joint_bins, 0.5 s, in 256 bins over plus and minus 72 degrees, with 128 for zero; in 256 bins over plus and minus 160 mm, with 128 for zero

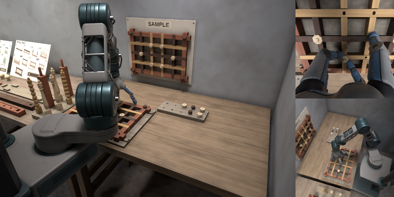R joints 57 -93 26 113 0 41 -16, 443 72 852, 0 0 -100, 62 78 0, 20, tips 0 -20 157, 98 0 156, 0 19 157, -97 0 156. Torso joints 574. Base. Camera -240 -612 1410, 71 51 -48, 56 -82 -3

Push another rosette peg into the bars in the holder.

128 128 128 128 128 128 128 7 128 124 130 129 128 128 128 135 132 128 128 129 128 128 128 128
